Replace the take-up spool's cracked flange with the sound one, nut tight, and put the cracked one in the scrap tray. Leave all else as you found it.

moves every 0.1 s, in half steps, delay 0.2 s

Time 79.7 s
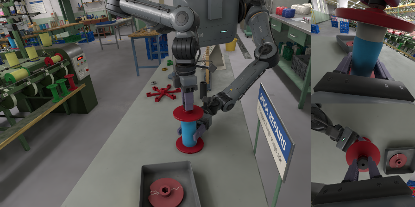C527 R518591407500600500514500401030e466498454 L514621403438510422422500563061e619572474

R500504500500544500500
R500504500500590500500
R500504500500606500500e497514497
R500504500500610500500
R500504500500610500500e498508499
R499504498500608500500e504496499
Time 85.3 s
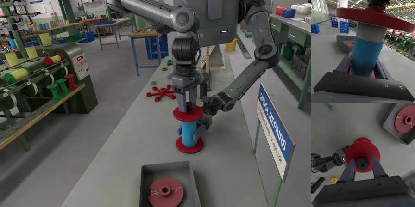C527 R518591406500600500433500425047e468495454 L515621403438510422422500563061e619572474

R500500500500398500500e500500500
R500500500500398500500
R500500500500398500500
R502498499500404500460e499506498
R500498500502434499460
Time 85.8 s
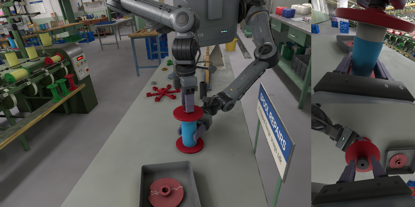C527 R518591406500600500524500403047e468495454 L514621403438510422422500563061e619572474

R498500501502468499460
R499500498500488500460
R502500499500496500469
hold
hold
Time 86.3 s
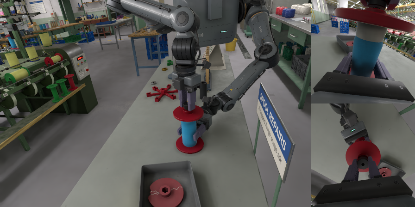C527 R518591407500600501562500422030e468496454 L514621403438510422422500562061e619572474

hold
hold
R500500500500544500500
R500502500498588501500
R499502498498602501500
R501500498500600500500e495512497
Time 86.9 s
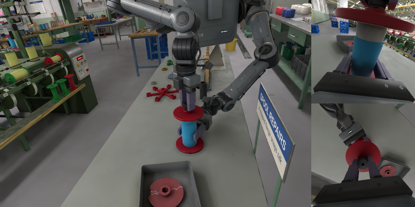C527 R518591407500600501543501410030e467496454 L515621403438510422422500563061e619572474

R501500498498602501500
R501502498498602501500
R499502498498602501500
R499502498498602501500e494506502
R499502498498602501500e502494501
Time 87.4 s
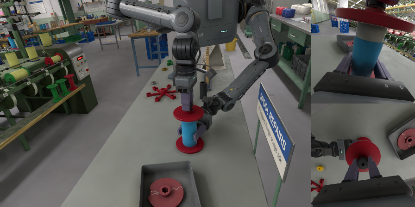C527 R518591407500600501450501413030e465501453 L515621402438510422422499562061e619572474

R499502498498602501500
R499502498498602501500e498508499
R499502498498602501500e502494501
R499502496498602501500
R499502496500602500500e499506498
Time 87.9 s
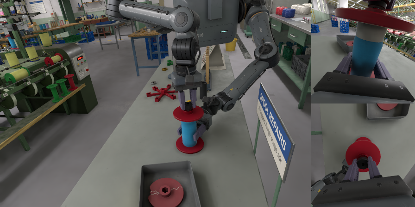C527 R518591407500600500400500493030e465502453 L515621402438511422422500562061e619572474

R499502496500602500500e502496499
R499502498498602501500e502492501
R498502499498602501500
R498502499500602500500e500500500
R497502497500604500500e504492501
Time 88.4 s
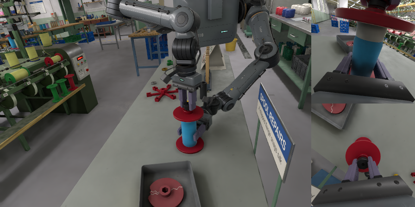C527 R518591407500600500437500578030e465501453 L515621402438511422422500562061e619572474

R498502499500602500500
R498502499498602501500e498508499
R498502499500602500500e504496499
R498502499500602500500
R498502501500602500500e498508499
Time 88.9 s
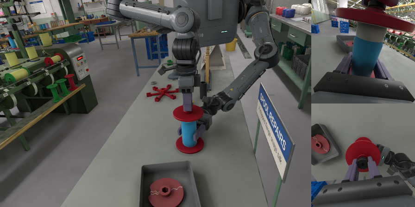C527 R518591406500600500530500596030e465502453 L514621403438510422422500563061e619572474

R498502501500602500500e502494501
R498500501500602500500
R498500501500602500500e498506499
R498500501500596500517
R498500501500566500500
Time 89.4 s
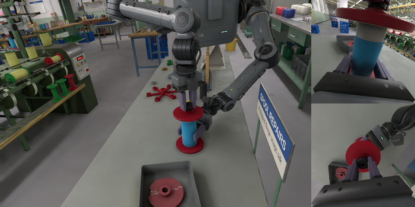C527 R518591406500600500596500529030e465502453 L514621403438510422422500562061e619572474

R499500498500534500500
R500500500500514500500
R500500500
hold
hold
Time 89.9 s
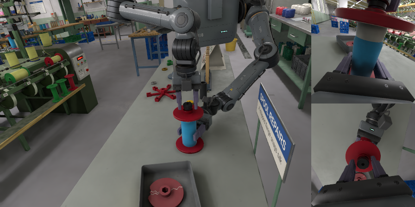C527 R518591406500600500599500486047e465503453 L514621403438510422422500563061e619572474

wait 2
R500500500500456500500e502492501
R500500500500412500500
R500500500500398500500e505484503
R502500499500398500500
R500500500500398500500e507484502
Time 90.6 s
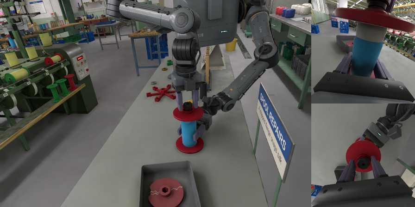C527 R518591406500600500596500529047e465502453 L514621403438510422422500563061e619572474

R500500500500396500500
R500500500500398500500e506482505
R500500500500398500500
R500500500500398500500
R500500500500398500500
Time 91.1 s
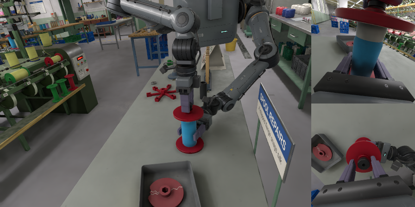C527 R518591406500600500530500596047e467498454 L514621403438510422422500563061e619572474

R500500500500398500500e500498500
R502500499500398500500
R500500500500398500500e498506499
R500500500500396500500
R500500500500396500500
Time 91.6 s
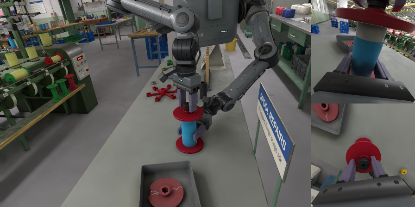C527 R518591406500600500437500578047e468496454 L514621403438510422422500563061e619572474

R502498499500398500500e502498499
R500500500500398500500
R498502501500398500500
R500500500500398500500e501506498
R500500500500398500500
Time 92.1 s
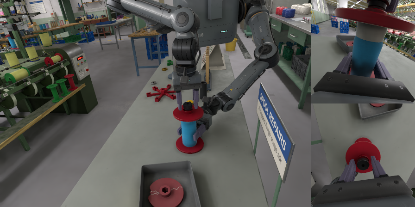C527 R518591406500600500400500491047e467496454 L514621403438510422422500563061e619572474

R500500500500398500500e500502500
R500498500500396500500e500500500
R500500500500398500500
R500500500500398500500e502500499
R500500500500398500500
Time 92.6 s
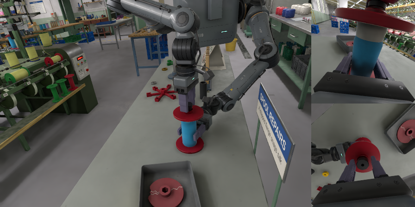C527 R518591407500600500452500412047e467496454 L515621403438510422422500563061e619572474

R499500498500398500500
R500500500500396500500e499502498
R500500500500402500460
R498500501500434500460e499504498
R500500500500468500460
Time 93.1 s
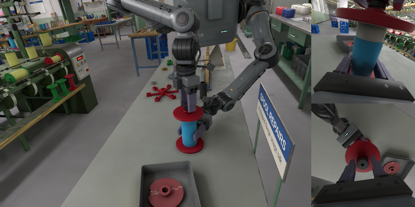C527 R518591407500600500546500411047e468495454 L515621403438510422422500563061e619572474

R500500500500488500500
R500500500500496500461
hold
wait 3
R500500500500544500500
R500500500500588500500
